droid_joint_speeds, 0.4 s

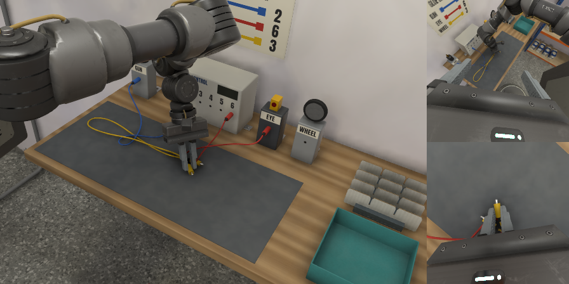R joints 87 23 -130 84 -71 8 105, 467 -336 871, -27 -28 -92, -71 70 0, 13. L joints 124 27 -62 143 -64 7 -28, 331 5 1368, 30 -69 -66, -95 -30 -12, 110. Torso joints 839. Base. Camera -284 -674 1618, 73 27 -63, 39 -92 6

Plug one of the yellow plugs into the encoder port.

[0.04, 0.03, 0.00, 0.07, -0.01, -0.01, -0.04, 1.00, 0.01, 0.00, 0.00, 0.01, 0.00, 0.00, 0.01, 0.00, 0.000, 0.000, 0.000, 0.000]
